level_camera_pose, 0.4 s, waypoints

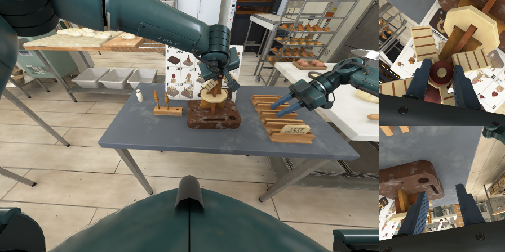R 344 312 390, -70 72 -1, 0 0 -100, 40. L 118 210 470, 29 63 72, -91 42 0, 31. Base. Head 0 46. Camera 449, 0 72 69, 100 0 0
R586578347430572499500500400040 L530552368529563572409542500031 B500500500 E500500

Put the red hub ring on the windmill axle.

R586578347430572499500499400040 L530552368530563571409542501046 B501499500 E500499
